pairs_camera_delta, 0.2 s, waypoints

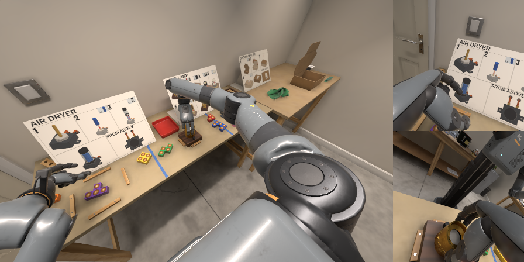R -40 -17 735, -1 71 70, 16 70 -70, 60, tips 17 8 124, 27 85 125, 6 84 125, -13 40 67. L -415 141 463, 21 0 98, 95 22 -21, 29, tips 16 -15 123, 26 -77 125, 6 -44 74, -13 -40 66. Base. Head -33 45. Camera 596, 0 -71 -71

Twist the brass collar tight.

R: position x=+1 y=-1 z=+0 rotation rx=+0.0 ry=+4.3 rz=+4.2 grip=-3 thumb thumb_x=+0 thumb_y=-1 thumb_z=+0 index index_x=+0 index_y=-4 index_z=+0 middle middle_x=+0 middle_y=-5 middle_z=+0 ring ring_x=+0 ring_y=+0 ring_z=+0 | L: position x=+0 y=+0 z=-1 rotation rx=+0.4 ry=+0.2 rz=+0.1 grip=-1 thumb thumb_x=+0 thumb_y=+0 thumb_z=+0 index index_x=+0 index_y=+0 index_z=+0 middle middle_x=+0 middle_y=+0 middle_z=+0 ring ring_x=+0 ring_y=+0 ring_z=+0 | base forward=+0 left=+0 turn_left=+0.0 | head pan=+0.1 tilt=+0.0
